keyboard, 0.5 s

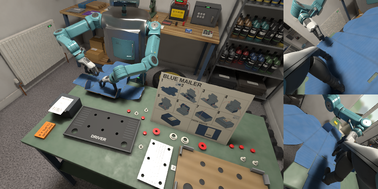R -312 679 855, 5 100 -7, 89 -7 -45, 29, tips 16 17 107, 16 77 107, 7 43 74. L -179 705 752, 0 100 6, 90 2 -43, 96, tips 15 10 124, 21 -102 126, 5 -102 124. Base. Camera 1540, 4 70 71, 100 -6 0

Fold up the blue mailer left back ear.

R> a1 f24 w54 e2 l2 middle 0 0 1
